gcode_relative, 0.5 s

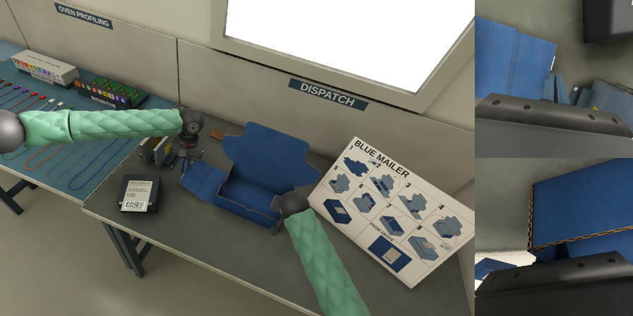R 864 -177 26, 49 10 -87, -18 98 2, 9. L 775 213 39, -24 -3 -97, -24 97 3, 3. Base. Camera 321 -195 808, 61 27 -74, 53 -84 13

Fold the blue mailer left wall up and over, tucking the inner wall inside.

T1 G91 G1 X-1.0 Y0.7 Z0.7 A-1.9 B-0.4 C-0.2 S7.0
T2 G91 G1 X7.3 Y-45.4 Z77.3 A0.9 B-10.9 C-5.6 S43.2
